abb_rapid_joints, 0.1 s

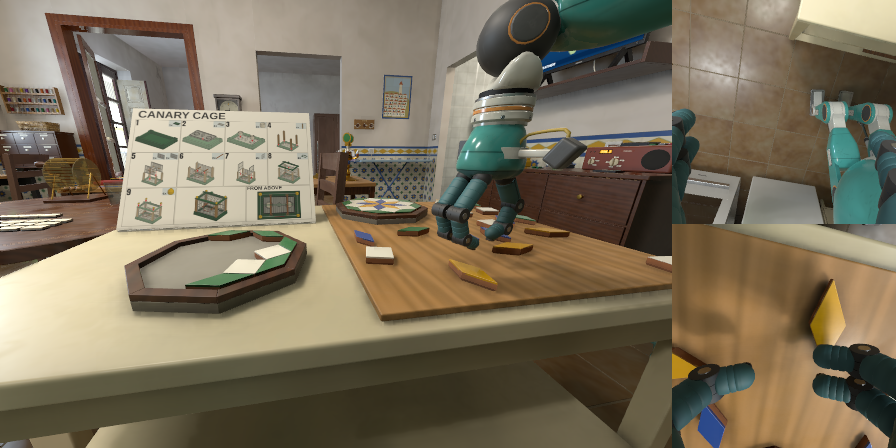R joints 106 98 -84 128 94 -74 -42, 410 -308 43, 1 1 -100, -10 99 1, 39, tips 0 -28 130, 12 27 131, -12 27 131. L joints 146 119 -78 131 -53 112 -40, 289 356 268, 0 -1 -100, 0 -100 1, 126, tips 0 75 145, 12 -74 147, -12 -74 147. Torso joints 367. Base. Head -19 16. Camera 181 -30 156, 91 -31 -27, -32 -95 0
T_ROB_R: MoveAbsJ [106.4,97.6,-84.1,128.1,94.5,-74.3,-41.6], vmax, fine, tool0;
T_ROB_R: g_MoveTo 38.5;
T_ROB_R: Set_thumb [0.0,-28.5,129.5];
T_ROB_R: Set_index [11.5,27.1,131.1];
T_ROB_R: Set_middle [-11.5,27.1,131.1];
T_ROB_L: MoveAbsJ [145.9,118.7,-77.7,130.7,-52.9,112.5,-40.1], vmax, fine, tool0;
T_ROB_L: g_MoveTo 126.1;
T_ROB_L: Set_thumb [0.0,75.1,145.4];
T_ROB_L: Set_index [11.5,-74.0,146.6];
T_ROB_L: Set_middle [-11.5,-74.0,146.6];
Set_torso [367.2];
Set_base [0.0,0.0,0.0];
Set_head [-18.6,15.9];

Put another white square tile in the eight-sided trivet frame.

T_ROB_R: MoveAbsJ [103.1,107.4,-84.4,128.7,95.9,-72.0,-48.0], vmax, fine, tool0;
T_ROB_R: g_MoveTo 38.8;
T_ROB_R: Set_thumb [0.0,-28.1,129.5];
T_ROB_R: Set_index [11.5,26.7,131.0];
T_ROB_R: Set_middle [-11.5,26.7,131.0];
Set_base [0.1,0.0,0.0];
Set_head [-18.5,15.9];
